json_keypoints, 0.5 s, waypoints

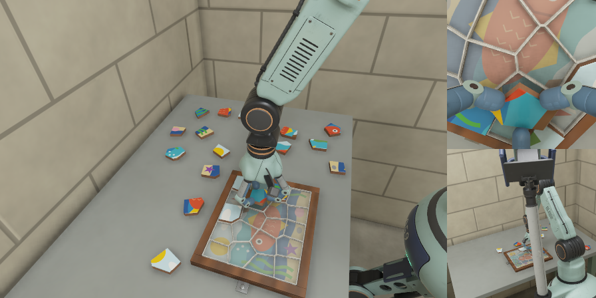R 411 17 43, 0 0 -100, 100 -1 0, 38, tips 0 -26 133, 23 14 133, -25 14 133. Base. Camera 315 467 580, 29 -71 -64, -94 -33 -5
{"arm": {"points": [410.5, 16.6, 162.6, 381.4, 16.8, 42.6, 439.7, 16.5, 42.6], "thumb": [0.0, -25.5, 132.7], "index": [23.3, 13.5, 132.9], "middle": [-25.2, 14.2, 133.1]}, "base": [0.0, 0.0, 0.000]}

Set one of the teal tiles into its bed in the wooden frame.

{"arm": {"points": [408.2, 17.8, 148.9, 387.3, 17.4, 28.8, 430.5, 16.5, 29.1], "thumb": [0.0, -24.0, 131.8], "index": [17.1, 13.3, 130.5], "middle": [-16.0, 12.2, 128.9]}}
